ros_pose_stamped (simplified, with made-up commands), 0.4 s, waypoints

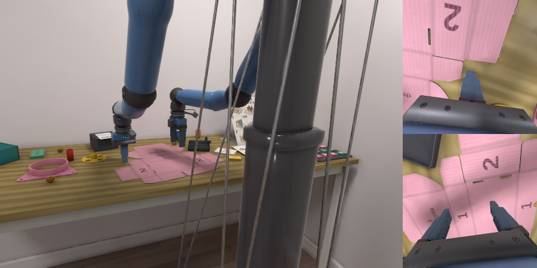R 533 -55 866, -1 0 -100, -100 -1 1, 84. L 563 193 810, 0 0 -100, 0 100 0, 0. Base. Camera -452 419 1194, 82 -51 -25, -52 -86 3
right_pose: {position: {x: 0.5331, y: -0.0552, z: 0.8658}, orientation: {x: 0.710, y: -0.704, z: -0.001, w: 0.003}}
right_gripper: {position: 0.0840}
left_pose: {position: {x: 0.5630, y: 0.1929, z: 0.8104}, orientation: {x: 0.000, y: 1.000, z: -0.001, w: 0.000}}
left_gripper: {position: 0.0000}
base: {forward: 0.0000, left: 0.0000, turn_left: 0.000}

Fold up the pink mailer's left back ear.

right_pose: {position: {x: 0.5343, y: -0.0540, z: 0.8146}, orientation: {x: 0.708, y: -0.706, z: -0.002, w: -0.001}}
left_pose: {position: {x: 0.5623, y: 0.1925, z: 0.8105}, orientation: {x: 0.000, y: 1.000, z: 0.000, w: 0.000}}
base: {forward: -0.0006, left: 0.0006, turn_left: 0.000}
